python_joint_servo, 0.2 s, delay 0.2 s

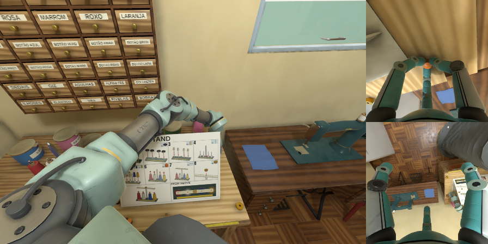R joints 155 56 -114 103 -110 149 76, 336 -339 1405, 0 0 -100, 0 100 0, 142, tips 0 -82 147, 71 41 147, -71 41 147. L joints 83 20 -125 57 -91 65 61, 602 217 866, 0 0 -100, 71 70 0, 11, tips 0 14 145, 11 -6 146, -13 -7 146. Torso joints 491. Base. Camera 96 47 1536, 63 43 -65, 57 -82 0
right.servo_j([2.703, 0.983, -1.985, 1.794, -1.924, 2.607, 1.332])
right.gripper.move(0.142)
right.move_thumb(0.000, -0.082, 0.147)
right.move_index(0.071, 0.041, 0.147)
right.move_middle(-0.071, 0.041, 0.147)
left.servo_j([1.448, 0.354, -2.186, 0.988, -1.588, 1.126, 1.057])
left.gripper.move(0.011)
left.move_thumb(0.000, 0.014, 0.145)
left.move_index(0.011, -0.006, 0.146)
left.move_middle(-0.013, -0.007, 0.146)
torso.move(0.491)
base.move(0.000, 0.000, 0.000)

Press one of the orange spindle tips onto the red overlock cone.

right.servo_j([2.704, 0.984, -1.984, 1.795, -1.924, 2.608, 1.333])
left.servo_j([1.615, 0.460, -2.210, 1.221, -1.618, 1.183, 1.127])
left.gripper.move(0.001)
left.move_thumb(0.000, -0.005, 0.134)
left.move_index(-0.013, 0.007, 0.128)
left.move_middle(0.012, 0.008, 0.128)
